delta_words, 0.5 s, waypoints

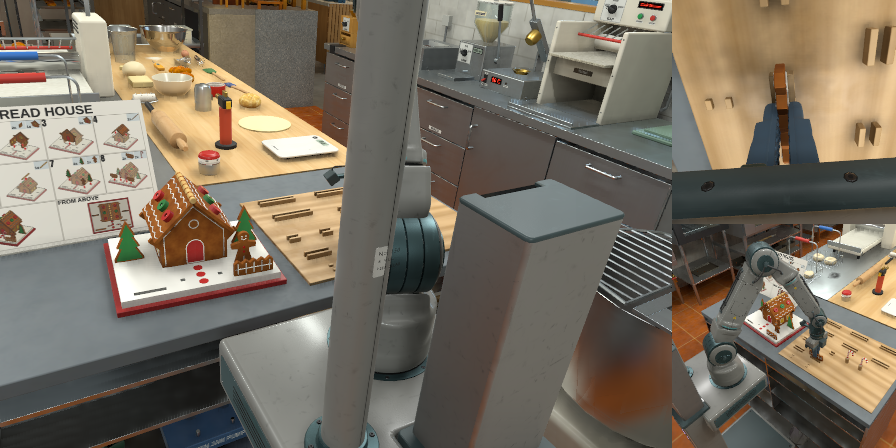R 100 558 1047, 0 100 1, -50 -1 87, 7. Base. Camera 603, 4 46 89, 100 -8 0

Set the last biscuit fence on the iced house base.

R left 40 up 69 near 24 close 7 B500500500
